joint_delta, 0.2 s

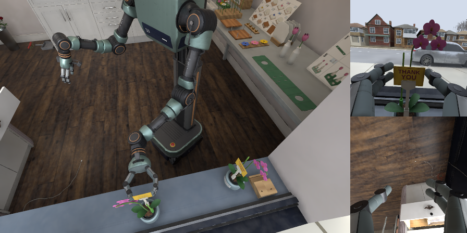R joints 20 21 99 11 -105 -51, 550 -389 191, 24 -19 -95, 63 77 1, 72, tips 0 -45 146, 12 44 146, -12 44 147. L joints 17 6 65 86 59 13, 613 492 201, 49 87 7, 87 -49 0, 64, tips 0 42 146, 12 -39 147, -12 -39 147. Torso joints 768. Base. Camera 629 691 844, -42 -47 -78, -74 67 -1

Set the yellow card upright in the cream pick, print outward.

R500500500500500500501t500499500i500500500m500500500 L499505515537494472497t500498500i500501500m500501500 B500500500
